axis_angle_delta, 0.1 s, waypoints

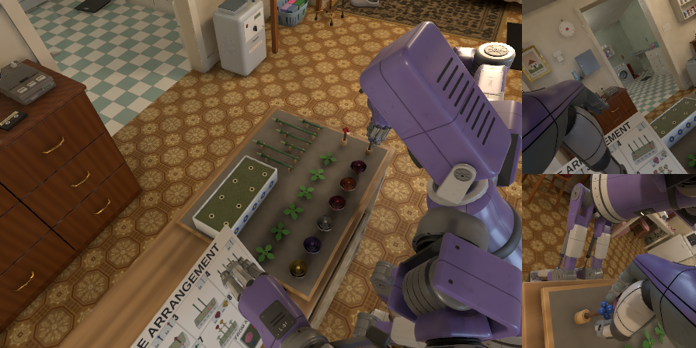R 313 -329 86, 19 16 -97, -64 77 0, 16, tips 15 25 124, 16 69 126, 6 43 74, -10 40 66. L 343 350 352, 40 -26 -88, -83 29 -47, 96, tips 15 12 123, 21 -106 124, 4 -106 125, -13 -107 122. Base. Camera 223 503 909, 33 -52 -78, -88 -46 -7

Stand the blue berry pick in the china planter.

right position: 0.0 0.0 -0.8; rotation: -0.54 -0.08 -0.84 0.6; gripper: 0.8; thumb: 0.0 0.6 0.0; index: 0.0 -0.8 0.0; middle: 0.0 0.0 0.0; ring: 0.0 0.0 0.0
left position: 0.0 -0.1 0.0
base: 0.0 0.0 0.0
